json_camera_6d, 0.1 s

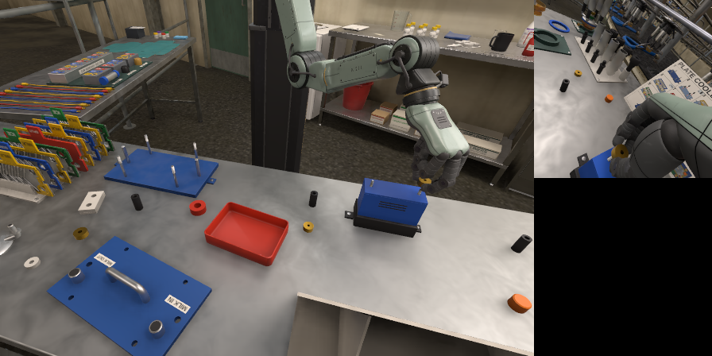R 351 2 599, -2 79 62, 36 58 -73, 15, tips 19 38 148, 30 71 150, 7 72 150, -13 52 67. Camera 518, 2 -79 -62
{"arm": {"position": [0.351, 0.002, 0.599], "rotation": [0.934, -0.208, 0.291, 0.358, 0.583, -0.730], "gripper": 0.015, "thumb": [0.019, 0.038, 0.148], "index": [0.030, 0.071, 0.150], "middle": [0.007, 0.072, 0.150], "ring": [-0.013, 0.052, 0.067]}}

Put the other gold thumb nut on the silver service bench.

{"arm": {"position": [0.352, 0.000, 0.596], "rotation": [0.934, -0.208, 0.292, 0.358, 0.583, -0.730], "gripper": 0.001, "thumb": [0.021, 0.052, 0.144], "index": [0.029, 0.063, 0.147], "middle": [0.007, 0.065, 0.147], "ring": [-0.013, 0.052, 0.068]}}
